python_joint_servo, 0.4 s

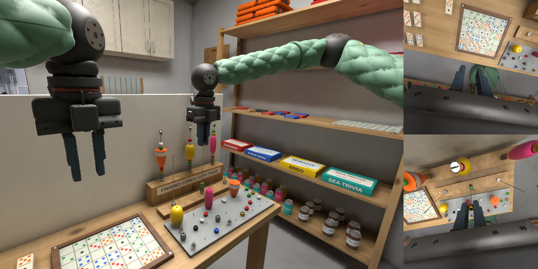R joints 121 21 -112 102 116 -75 70, 711 56 217, 0 0 -100, 5 -100 0, 12. L joints -45 105 62 125 108 -97 51, 568 410 257, 0 0 -100, 5 -100 0, 24. Torso joints 538. Camera 215 438 401, 77 -58 -25, -60 -80 3
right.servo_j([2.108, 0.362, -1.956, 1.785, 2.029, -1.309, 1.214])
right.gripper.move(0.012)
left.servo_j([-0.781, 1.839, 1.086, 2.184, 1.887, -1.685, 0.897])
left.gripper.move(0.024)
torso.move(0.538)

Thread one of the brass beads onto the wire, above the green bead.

right.servo_j([2.090, 0.357, -1.977, 1.797, 2.006, -1.279, 1.224])
right.gripper.move(0.000)
left.servo_j([-0.782, 1.838, 1.085, 2.185, 1.886, -1.684, 0.897])
